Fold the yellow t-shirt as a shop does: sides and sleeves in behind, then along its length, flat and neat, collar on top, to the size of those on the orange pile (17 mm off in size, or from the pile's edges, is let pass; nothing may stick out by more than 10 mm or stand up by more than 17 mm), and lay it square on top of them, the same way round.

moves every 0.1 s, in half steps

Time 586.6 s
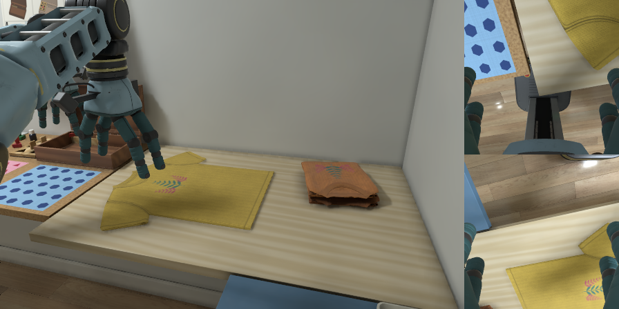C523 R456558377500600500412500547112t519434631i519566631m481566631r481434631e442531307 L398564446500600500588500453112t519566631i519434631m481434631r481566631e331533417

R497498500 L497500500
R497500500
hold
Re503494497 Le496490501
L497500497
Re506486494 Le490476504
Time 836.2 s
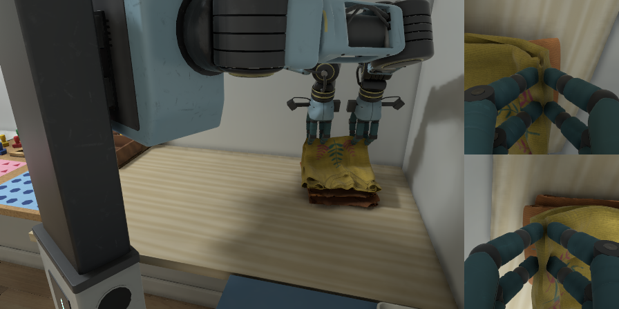C523 R591587479501596528497528404001t518495632i519512631m481511631r481492632e568512393 L560587480501596528503472596001t518508631i519491632m481494632r481510632e485516477

R495458458496500501500 L496458459494500500500
R495454455494500500500 L496454456494500500500
R496450453494500500500 L496450453494500500500
R496446450493500501500 L493448450493500501500
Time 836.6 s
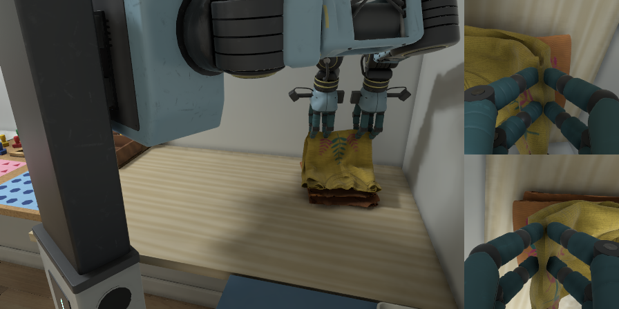C523 R590578470501597525497525403001t518495632i519512631m481511631r481492632e572507385 L560578472501597525504475597001t518508631i519491632m481494632r481510632e486512477

R496442448491500503500 L493444448492500500500
R495440446490500501500 L493442448492500500500
R495438446490500501500 L495440449492498500500
R495438446489500500500 L495440449492500500500
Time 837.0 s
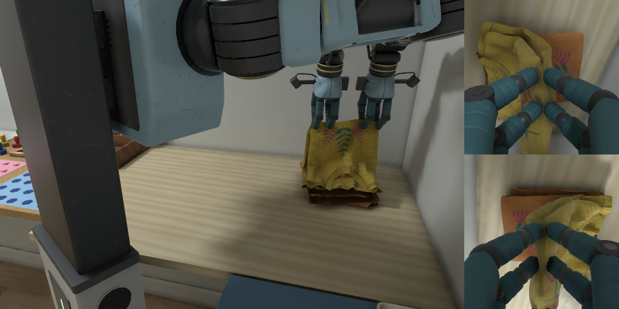C523 R590570462501598521497521402001t518495632i519512631m481511631r481492632e574501377 L559570464501598520504480598001t518508631i519491632m481494632r481510632e486508477

R496440448 L495440449492500500500
R496442450492500500500 L495442449492500500500
R496444453493500501500 L495446452493500501500
R495446455493500501500e499470470 L495448455493500501500
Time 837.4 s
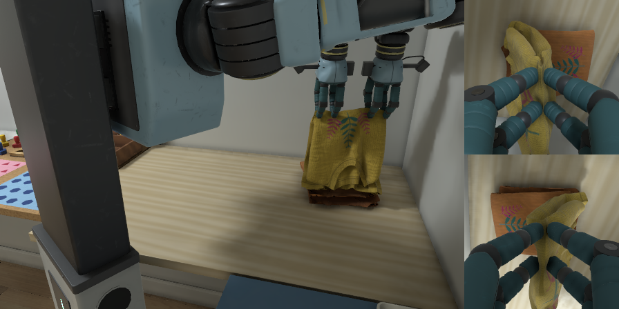C523 R590559453501599516497516401001t518495632i519512631m481511631r481492632e575496369 L559559454501599515504485599001t518508631i519491632m481494632r481509632e487503474

R495452458493500501500e499476473 L496452459494500500500
R496456462 L496456462494500500500
R496462465494500500500 L495462466
R497464469494500500500 L495466469497500500500
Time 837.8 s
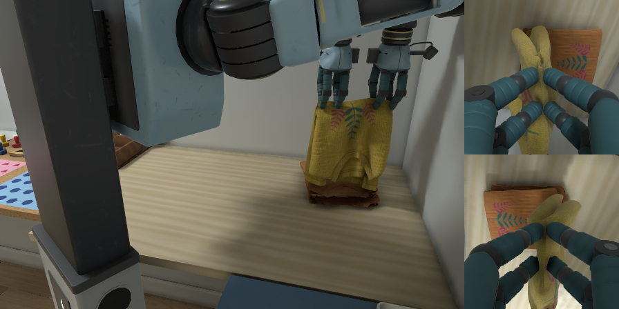C523 R589551446501599513497513401001t518495632i519512631m481511631r481492632e575493364 L559551447500599513504487599001t518508631i519491632m481494632r481509632e488500472

R496468473 L496470473497500500500
R496472476 L496472476
R496474479497500500500 L496474479497500500500
R496478482 L495478480497500500500
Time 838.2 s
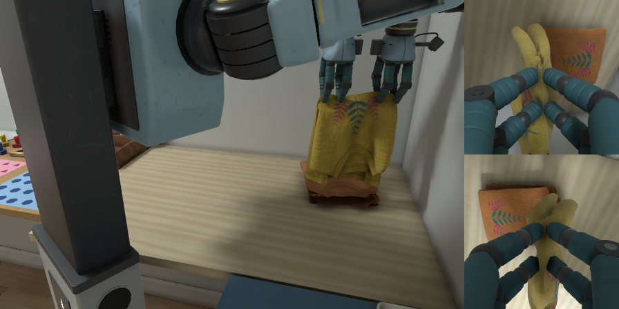C523 R589547442501599511497511401001t518495632i519512631m481511631r481492632e575491360 L559547443500599511504489599001t518508631i519491632m481494632r481509632e489498469

R496484487 L496486487
hold
hold
R497498500
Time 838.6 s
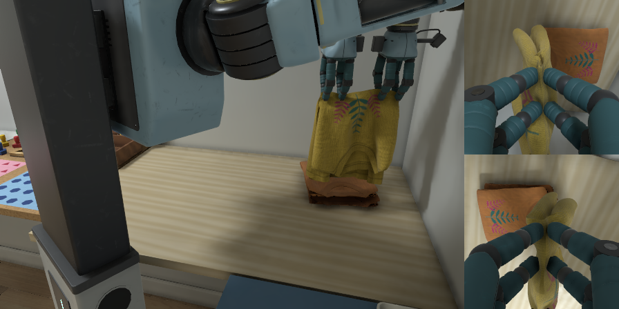C523 R589545440501599511497511401001t518495632i519512631m481511631r481492632e575491359 L559545442500599511504489599001t518508631i519491632m481494632r481509632e489497468

hold
hold
hold
hold
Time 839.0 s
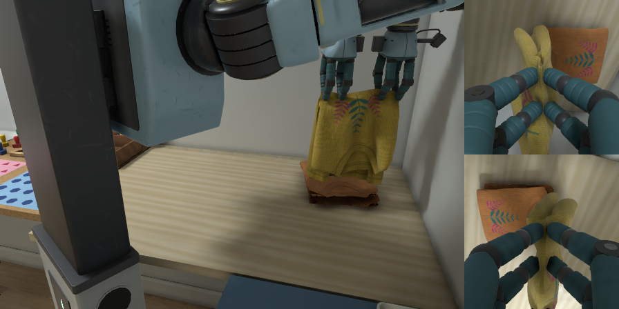C523 R589545440501599511497511401001t518495632i519512631m481511631r481492632e575491359 L559545442500599511504489599001t518508631i519491632m481494632r481509632e489497468

hold
hold
hold
hold
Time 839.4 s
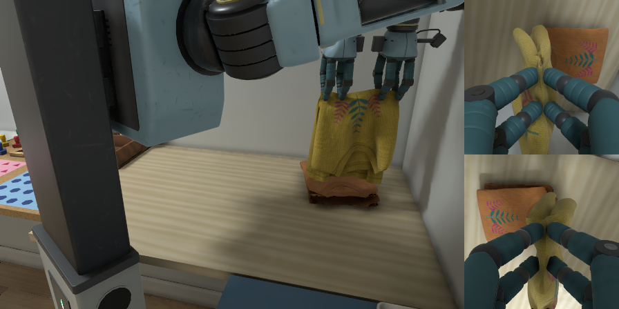C523 R589545440501599511497511401001t518495632i519512631m481511631r481492632e575491359 L559545442500599511504489599001t518508631i519491632m481494632r481509632e489497468

R497498500
hold
hold
hold
